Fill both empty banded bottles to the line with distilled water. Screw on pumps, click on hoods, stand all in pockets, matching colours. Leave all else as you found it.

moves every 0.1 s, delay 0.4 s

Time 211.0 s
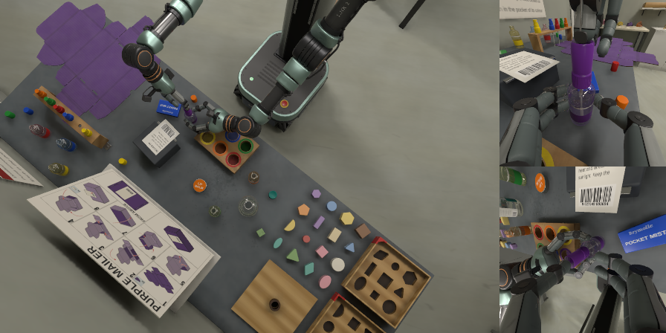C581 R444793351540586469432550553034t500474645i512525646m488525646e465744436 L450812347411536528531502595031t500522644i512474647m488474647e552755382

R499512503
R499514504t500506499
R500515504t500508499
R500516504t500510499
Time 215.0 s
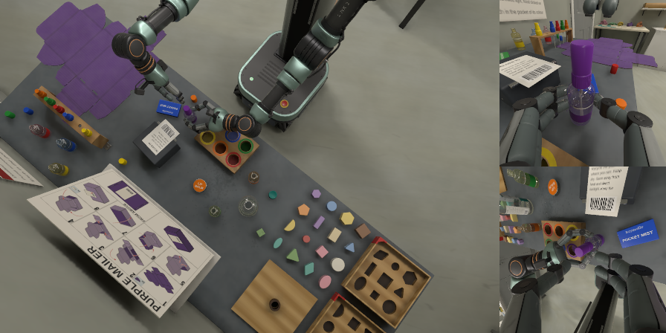C581 R440777354539588472424548544034t500474646i512525646m488525646e462741434 L451806347411536528531502595031t500522644i512474647m488474647e554758386

R471504519497453517500 L546498490500500499500
R470503518498454516500 L534505494
R469503518498454516500 L521505497499499500500
R470503517499456515500 L509503499
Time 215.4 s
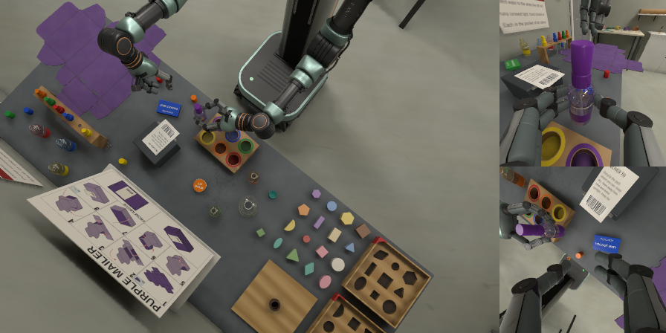C581 R428777361530594486405529494034t500474646i512525646m488525646e458736433 L464796344411535529532502595031t500522644i512474647m488474647e564762388

R472503515500459513500
R479502511500469510500
R488501507500480506500
R495500504500490503500
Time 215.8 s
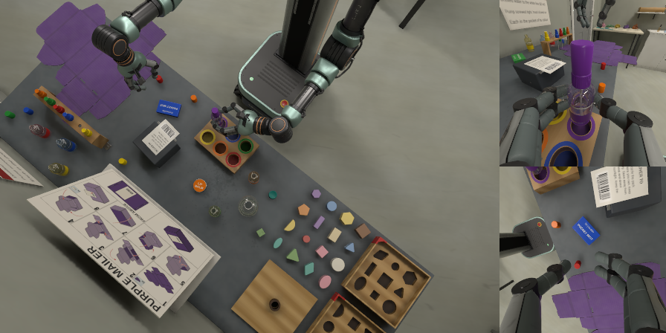C581 R414779368510599498429506430034t500474646i512525646m488525646e455734433 L477798341411536528531503595031t500522644i512474647m488474647e576765388

hold
hold
hold
hold
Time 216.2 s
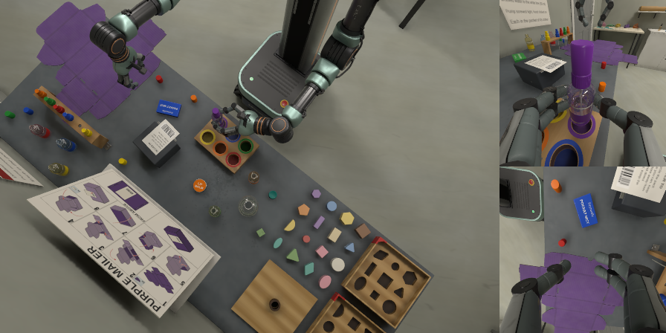C581 R407780371501600500454500411034t500474646i512525646m488525646e454735434 L477798341411536528531503595031t500522644i512474647m488474647e576765388

hold
hold
hold
hold
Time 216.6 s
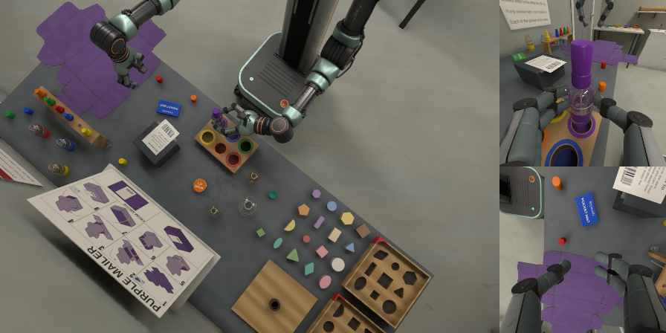C581 R407780371501600500455500411034t500474646i512525646m488525646e454735434 L477798341411536528531503595031t500522644i512474647m488474647e576765388

hold
hold
hold
hold
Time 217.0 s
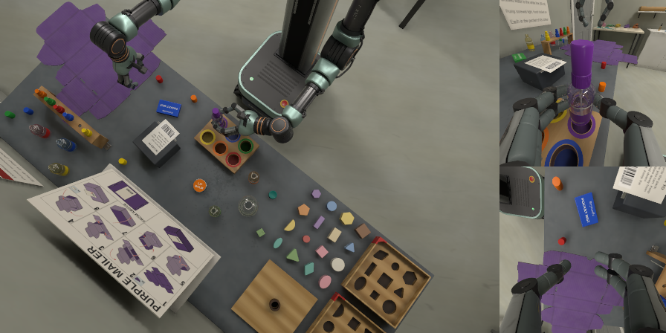C581 R407780371501600500455500411034t500474646i512525646m488525646e454735434 L477798341411536528531503595031t500522644i512474647m488474647e576765388

hold
hold
hold
hold
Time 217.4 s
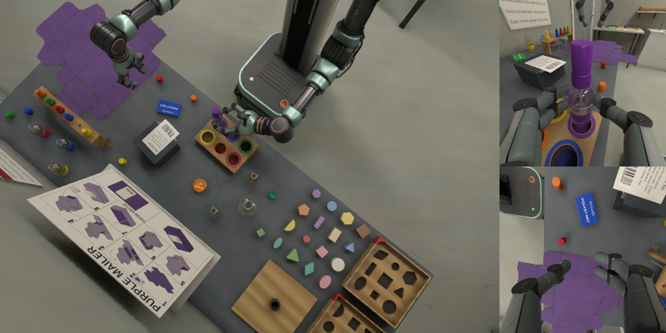C581 R407780371501600500455500411034t500474646i512525646m488525646e454735434 L477798341411536528531503595031t500522644i512474647m488474647e576765388

hold
hold
hold
hold
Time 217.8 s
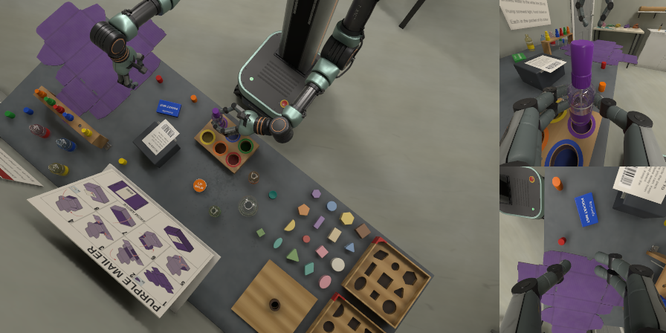C581 R407780371501600500455500411034t500474646i512525646m488525646e454735434 L477798341411536528531503595031t500522644i512474647m488474647e576765388

hold
L500500501
L501502501
L502503502
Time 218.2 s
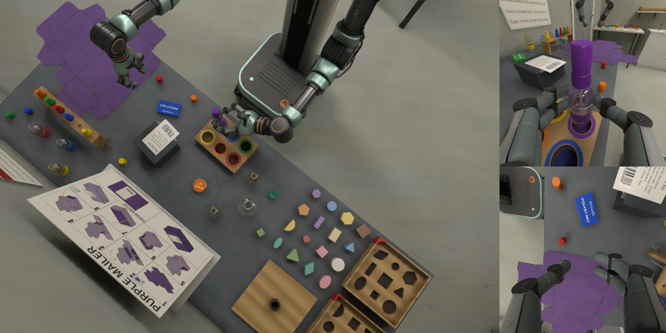C581 R407780371501600500455500411034t500474646i512525646m488525646e454735434 L477798341411536528531503595031t500522644i512474647m488474647e576765388

L502504502
L502505502
L502505501
L502505501
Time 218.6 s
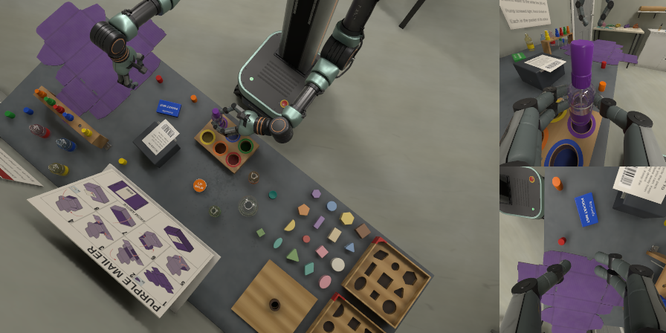C581 R407780371501600500455500411034t500474646i512525646m488525646e454735434 L477799341411536528531503595031t500522644i512474647m488474647e575765388

L501505501
L501505501
L501504501
L501504501
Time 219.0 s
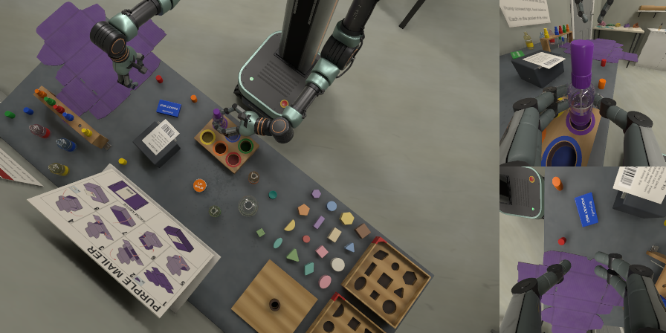C581 R407780371501600500455500411034t500474646i512525646m488525646e454735434 L477802341411536528531503595031t500522644i512474647m488474647e576765388

L501505501
L501505501
L500504501
L500504501
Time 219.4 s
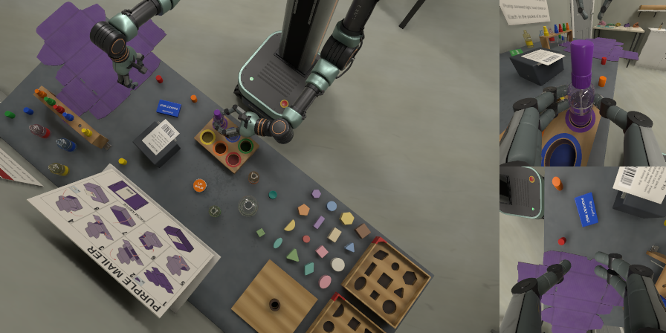C581 R407780371501600500455500411034t500474646i512525646m488525646e454735434 L478804341411536528531503595031t500522644i512474647m488474647e575765388

L501505501
L501505501
L501505501
L500504501
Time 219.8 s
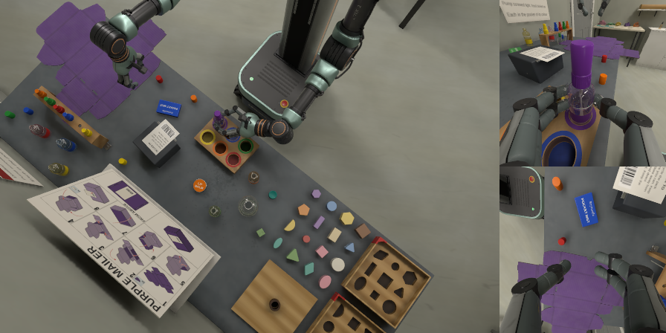C581 R407780371501600500455500411034t500474646i512525646m488525646e454735434 L477806341411536528531503595031t500522644i512474647m488474647e575765388

L501505501
L500505501
L501505501
L501498501
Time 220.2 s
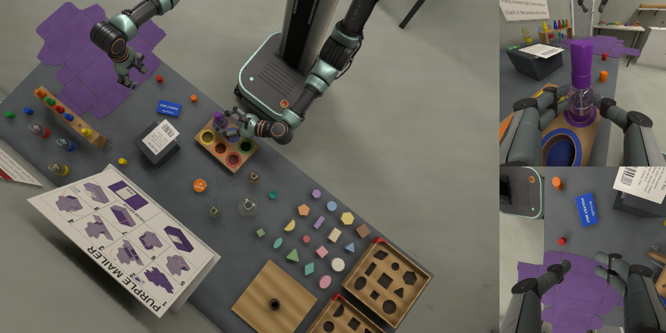C581 R407780371501600500455500411034t500474646i512525646m488525646e454735434 L478809341411536528531503595031t500522644i512474647m488474647e574765387

hold
hold
hold
hold
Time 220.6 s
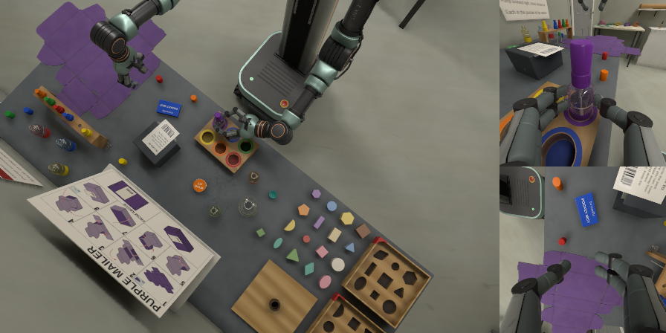C581 R407780372501600500455500411034t500474646i512525646m488525646e454735434 L478810341411536528531503595031t500522644i512474647m488474647e574764387

hold
hold
hold
hold
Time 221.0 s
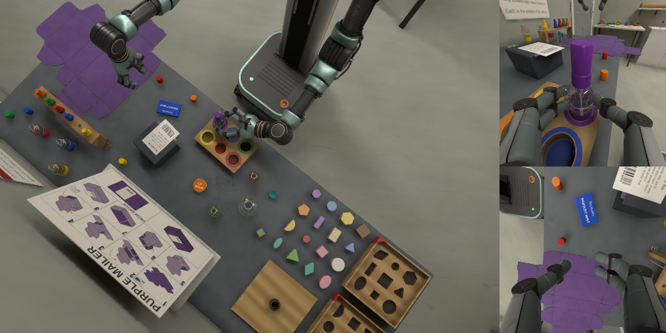C581 R407780371501600500455500411034t500474646i512525646m488525646e454735434 L477810341411536528531503595031t500522644i512474647m488474647e574765387

hold
hold
hold
hold
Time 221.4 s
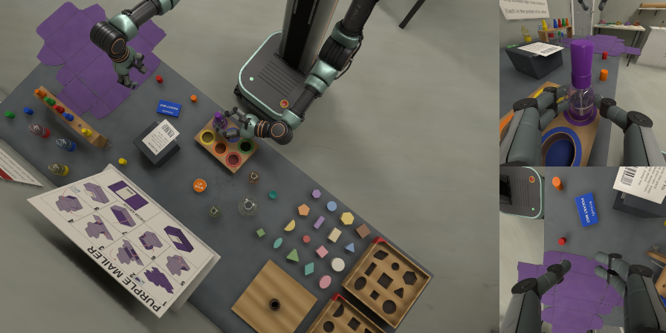C581 R407780371501600500455500411034t500474646i512525646m488525646e454735434 L477810341411536528531503595031t500522644i512474647m488474647e574765387

hold
hold
hold
hold
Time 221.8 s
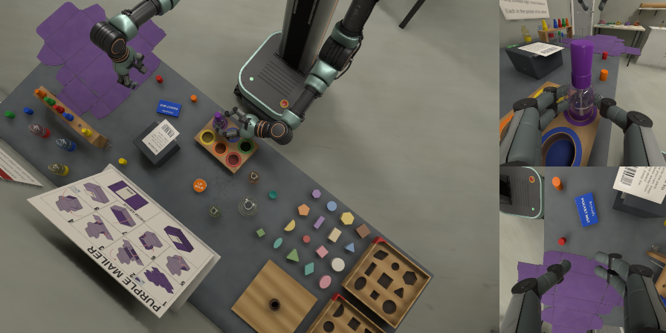C581 R407780371501600500455500411034t500474646i512525646m488525646e454735434 L477810341411536528531503595031t500522644i512474647m488474647e574765387

hold
hold
hold
hold
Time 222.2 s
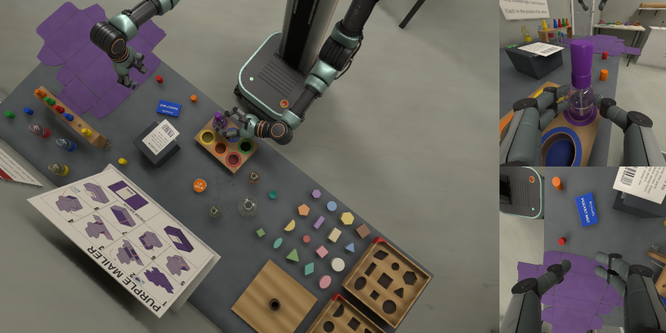C581 R407780371501600500455500411034t500474646i512525646m488525646e454735434 L477810341411536528531503595031t500522644i512474647m488474647e574765387

hold
hold
hold
hold
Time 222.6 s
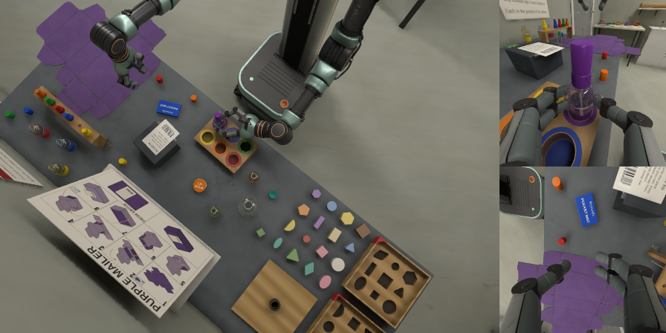C581 R407780371501600500455500411034t500474646i512525646m488525646e454735434 L477810341411536528531503595031t500522644i512474647m488474647e574765387

hold
hold
hold
hold
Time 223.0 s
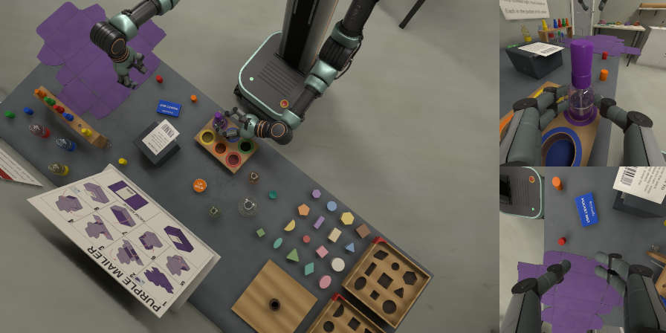C581 R407780371501600500455500411034t500474646i512525646m488525646e454735434 L477810341411536528531503595031t500522644i512474647m488474647e574765387

hold
hold
hold
hold
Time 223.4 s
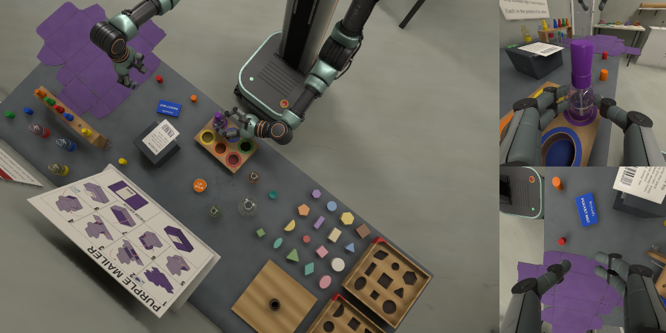C581 R407780371501600500455500411034t500474646i512525646m488525646e454735434 L477810341411536528531503595031t500522644i512474647m488474647e574765387

hold
hold
hold
hold
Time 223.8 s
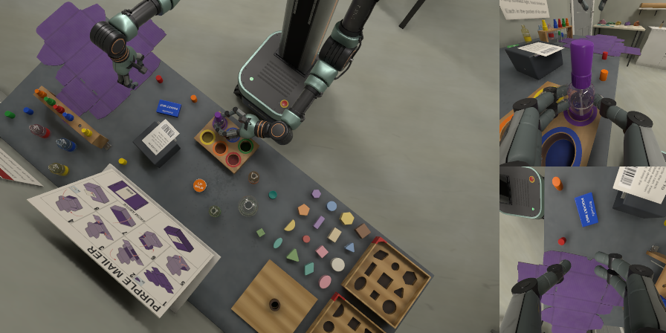C581 R407780371501600500455500411034t500474646i512525646m488525646e454735434 L477810341411536528531503595031t500522644i512474647m488474647e574765387

hold
hold
hold
hold
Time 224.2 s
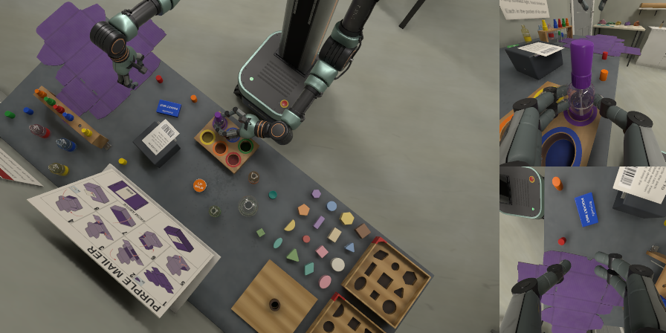C581 R407780371501600500455500411034t500474646i512525646m488525646e454735434 L477810341411536528531503595031t500522644i512474647m488474647e574765387

hold
hold
hold
hold
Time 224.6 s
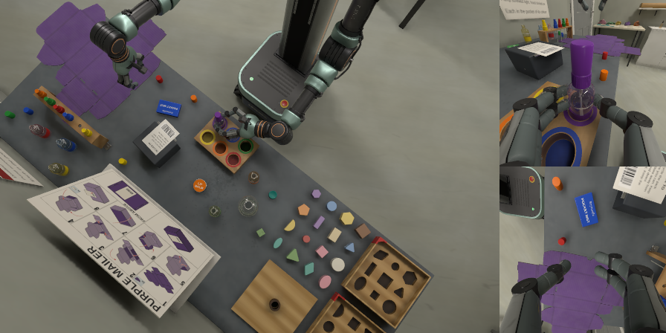C581 R407780371501600500455500411034t500474646i512525646m488525646e454735434 L477810341411536528531503595031t500522644i512474647m488474647e574765387

hold
hold
hold
hold
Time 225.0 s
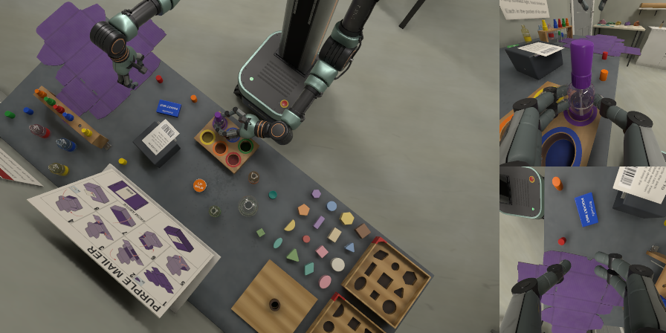C581 R407780371501600500455500411034t500474646i512525646m488525646e454735434 L477810341411536528531503595031t500522644i512474647m488474647e574765387

hold
hold
hold
hold
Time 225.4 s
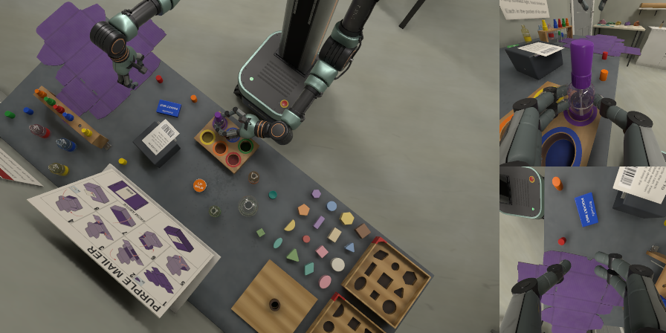C581 R407780371501600500455500411034t500474646i512525646m488525646e454735434 L477810341411536528531503595031t500522644i512474647m488474647e574765387

hold
hold
hold
hold
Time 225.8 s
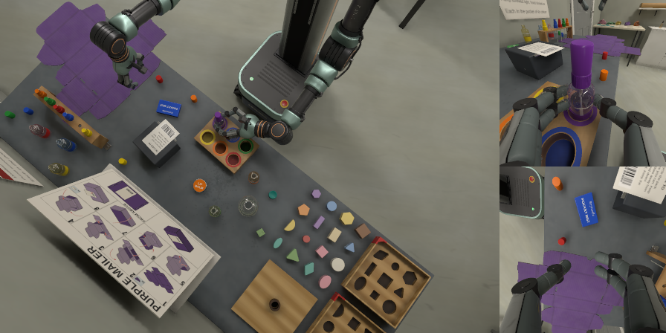C581 R407780371501600500455500411034t500474646i512525646m488525646e454735434 L477810341411536528531503595031t500522644i512474647m488474647e574765387

hold
hold
hold
hold
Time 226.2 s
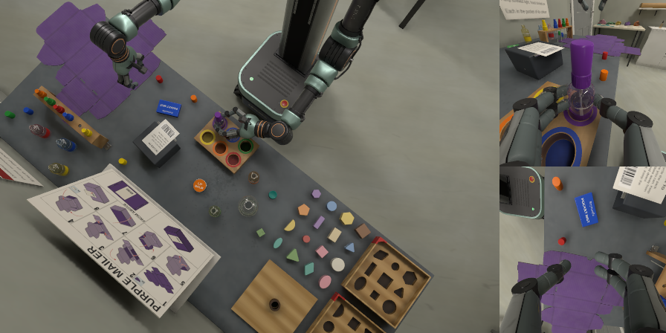C581 R407780371501600500455500411034t500474646i512525646m488525646e454735434 L477810341411536528531503595031t500522644i512474647m488474647e574765387

Lt500473487i500527490m500525491
Lt500480492i500521493m500519494
Lt500495499i500508498m500507498
Lt500508502i500497500m500496500
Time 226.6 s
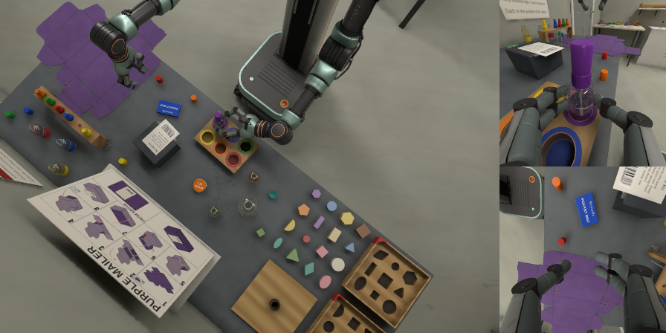C581 R407780371501600500455500411034t500474646i512525646m488525646e454735434 L477810341411536528531503595031t500522644i512474647m488474647e574765387

Lt500510501i500495499m500494500
Lt500510501i500494499m500494500
Lt500505500i500496500
Lt500501500i500499500m500499500
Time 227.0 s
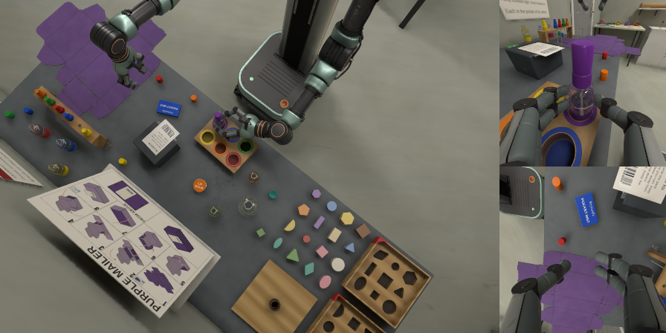C581 R407780371501600500455500411034t500474646i512525646m488525646e454735434 L477809341411536528531503595034t500525645i512474647m488474646e574765387

hold
hold
hold
hold
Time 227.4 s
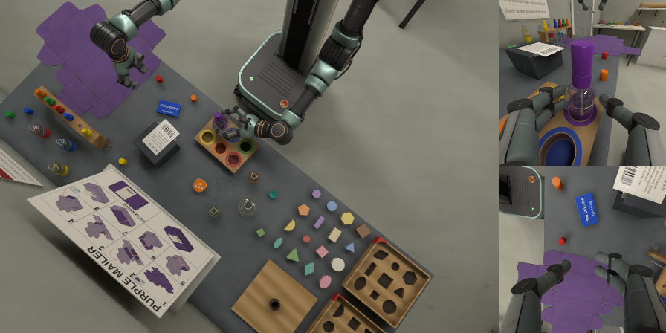C581 R407780371501600500455500411034t500474646i512525646m488525646e454735434 L477809341411536528531503595048t500533645i512468647m488468647e574765387

hold
L503495500
L507491499
L512484497
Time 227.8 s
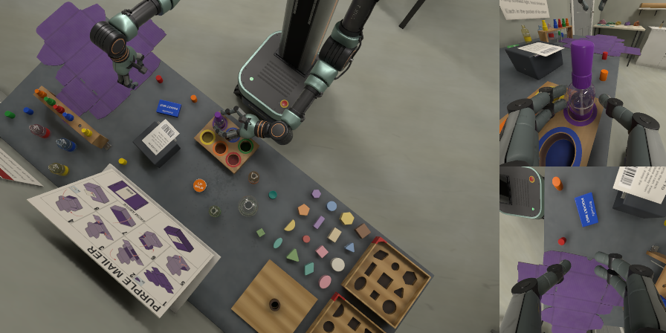C581 R407780371501600500455500411034t500474646i512525646m488525646e454735434 L477810341411536528531503595047t500533645i512468646m488468647e574765387

L517478495t500503500i500497500m500497500
L524474490500499500500
L530474484501497501500t500503500i500497500m500497500
L535481476501494502500
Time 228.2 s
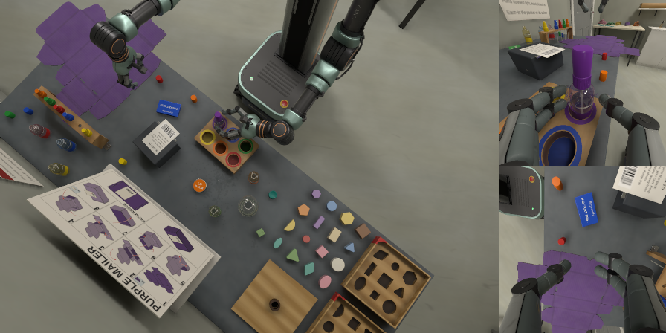C581 R407780371501600500455500411034t500474646i512525646m488525646e454735434 L480806340411536528531503595047t500533645i512468646m488468647e577765387

L537490469501490502500
L538497466501488502500
L537499465501487503500
L537500465501487503500
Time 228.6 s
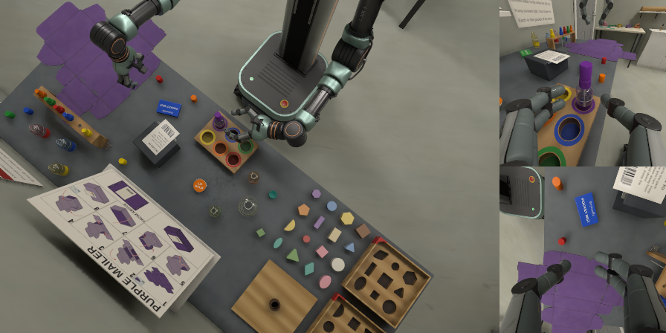C581 R407780371501600500455500411034t500474646i512525646m488525646e454735434 L491797334410536524527502596053t500536645i512466646m488466646e588765385

L535500465501487502500
L533501463501486502500
L529502460500485503500
L520503461500486503500
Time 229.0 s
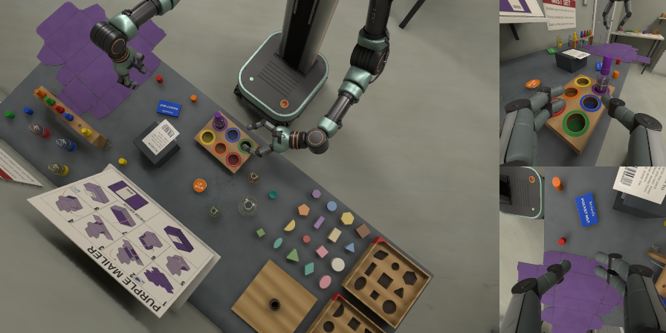C581 R407780371501600500455500411034t500474646i512525646m488525646e454735434 L507796319406532509509501600053t500536645i512465646m488465646e601762382

L512504463500488502500
L505504473500491501500
L502503482500493501500
L500501493
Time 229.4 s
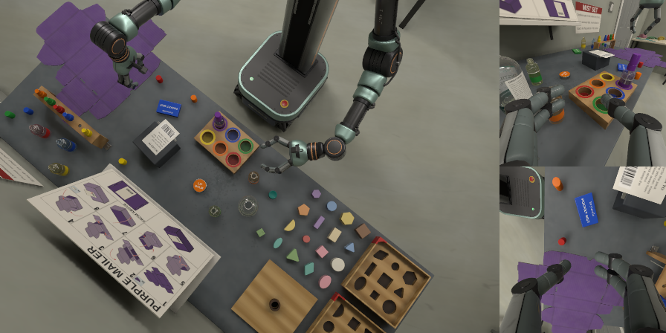C581 R407780371501600500455500411034t500474646i512525646m488525646e454735434 L519798302405529490490500599053t500536645i512465646m488465646e607759378

hold
hold
hold
hold
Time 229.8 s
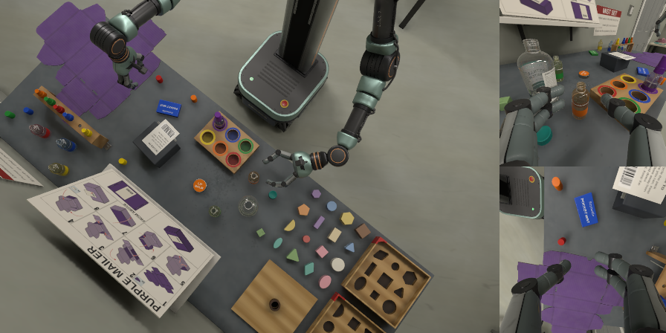C581 R407780371501600500455500411034t500474646i512525646m488525646e454735434 L520799293406527481480499598053t500536645i512465646m488465646e604758374

hold
hold
hold
hold
